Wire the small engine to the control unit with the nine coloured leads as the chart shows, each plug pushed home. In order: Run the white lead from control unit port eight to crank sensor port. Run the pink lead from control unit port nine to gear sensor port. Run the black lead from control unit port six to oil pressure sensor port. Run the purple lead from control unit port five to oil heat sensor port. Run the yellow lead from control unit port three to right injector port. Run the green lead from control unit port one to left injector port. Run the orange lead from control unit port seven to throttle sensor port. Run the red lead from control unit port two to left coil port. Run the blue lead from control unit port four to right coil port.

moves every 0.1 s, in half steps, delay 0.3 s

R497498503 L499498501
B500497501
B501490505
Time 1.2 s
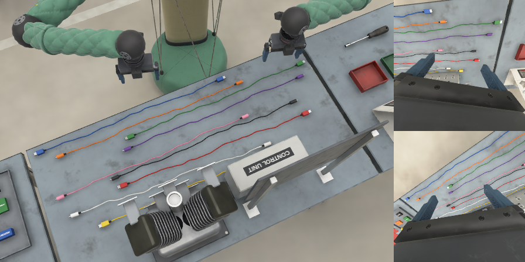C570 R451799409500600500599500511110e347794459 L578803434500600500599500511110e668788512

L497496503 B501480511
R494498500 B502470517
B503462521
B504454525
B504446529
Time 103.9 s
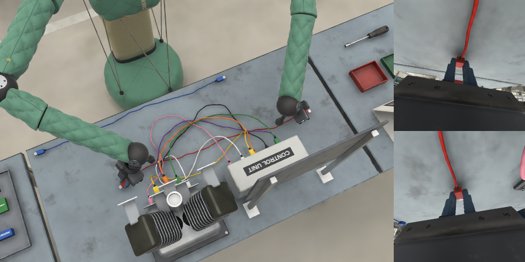C570 R429872333468589468571500429017e337775393 L617872410555582517470500595017e598779518

R534418551500472500500e509458505 L440442491501536499500
R541412552500470500500 L436440487501538499500
R549410554500468500500 L429440483500540500500
R557410553500468500500 L426442480500540500500e494476497
R564416549500466500500 L426446477500540500500e490474488
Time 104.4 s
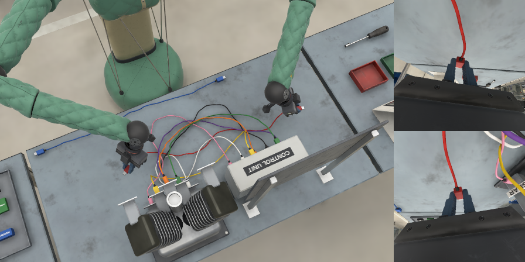C570 R437853344476589462584500446017e333764396 L604859408558581502497500600017e600771524

R572416543500464500500 L424448473500542500500e488476483
R579420533500464500500 L425454466499542499500
R583428525500464500500 L429462464499540499500
R590434515500462500500e562478495 L431468460500540500500e486492471
R592440504500464500500e568482495 L435474458500540500500e485492469
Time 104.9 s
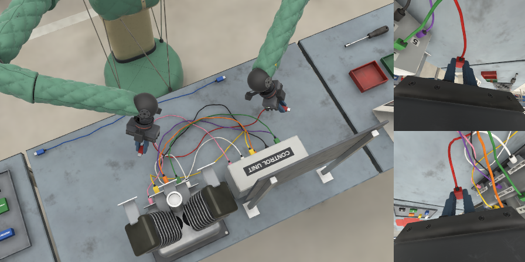C570 R456830356489589456597500476017e338753397 L584846400555581478537500593017e599764526

R593448491501466499500e569494493 L442486457500540500500e486500468
R596456485500464497500e572504490 L446496452500542500500e489510468
R594462476499464499500 L453508451499542501500e487516464
R588468470499466499500 L462518450499540501500
R581476466499470499500 L471528451500538500500
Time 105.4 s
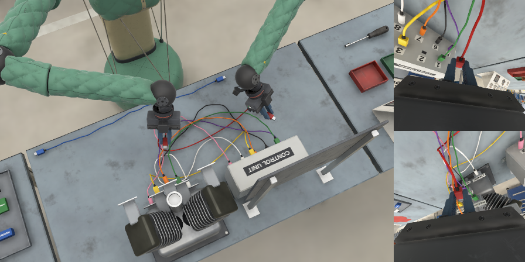C570 R478818356502589455600500505017e352748397 L570842390545581463564499577017e596762521

R572480464497474497500 L480530451500536500500
R561486461499476499500 L487530452500532500500
R550492462499478499500 L496526455499528501500e487526464
R533498465499482499500 L503518459500522500500
R519502471499488499500 L509506467500514500500
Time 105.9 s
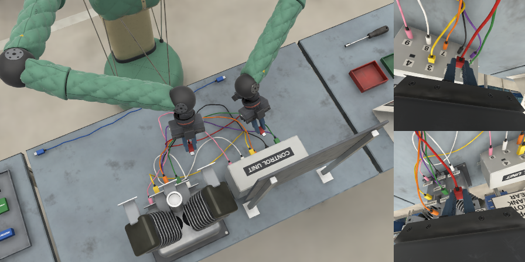C570 R499813347514589456595500531017e367750396 L564849376530581450586500552017e595767516

R506500481 L505498480
R500496492500498500500 L501496493500502500500
hold
L499496501
hold
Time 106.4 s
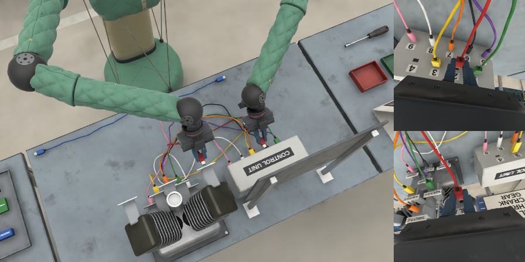C570 R505813340518589458592500540017e371753395 L566852369524582447591500541017e594769513

hold
hold
hold
hold
L496498502
hold
